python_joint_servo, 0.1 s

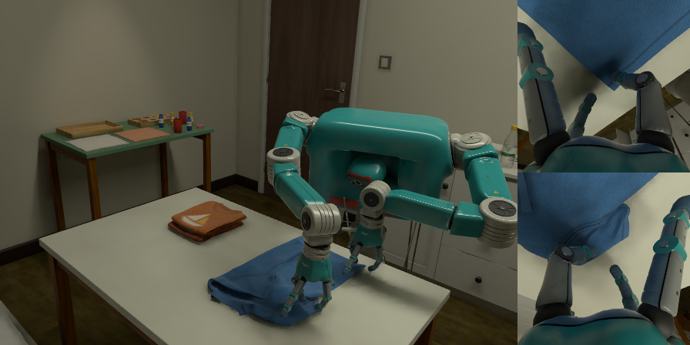R joints 87 9 -70 36 80 -87 -27, 588 -43 49, 1 -4 -100, 35 94 -3, 30, tips 0 -22 123, 93 0 112, 0 22 123, -96 0 108. L joints 72 28 -73 115 -106 90 -12, 324 36 28, -2 -5 -100, -37 -93 5, 34, tips 0 24 123, 94 0 111, 0 -24 123, -95 0 109. Torso joints 377. Base. Camera 1397 164 655, -87 -37 -33, -41 91 3
right.servo_j([1.522, 0.154, -1.223, 0.623, 1.400, -1.510, -0.463])
right.gripper.move(0.030)
right.move_thumb(0.000, -0.022, 0.123)
right.move_index(0.093, 0.000, 0.112)
right.move_middle(0.000, 0.022, 0.123)
right.move_ring(-0.096, 0.000, 0.108)
left.servo_j([1.256, 0.490, -1.272, 2.013, -1.852, 1.573, -0.215])
left.gripper.move(0.034)
left.move_thumb(0.000, 0.024, 0.123)
left.move_index(0.094, 0.000, 0.111)
left.move_middle(0.000, -0.024, 0.123)
left.move_ring(-0.095, 0.000, 0.109)
torso.move(0.377)
base.move(0.000, 0.000, 0.000)

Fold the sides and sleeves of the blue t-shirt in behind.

right.servo_j([1.522, 0.121, -1.228, 0.570, 1.393, -1.504, -0.476])
right.gripper.move(0.029)
right.move_thumb(0.000, -0.021, 0.123)
right.move_index(0.096, 0.000, 0.108)
right.move_ring(-0.096, 0.000, 0.109)
left.servo_j([1.251, 0.486, -1.279, 2.014, -1.861, 1.570, -0.210])
left.gripper.move(0.035)
left.move_index(0.096, 0.000, 0.108)
left.move_middle(0.000, -0.025, 0.123)
left.move_ring(-0.096, 0.000, 0.109)
base.move(0.000, 0.000, -0.001)
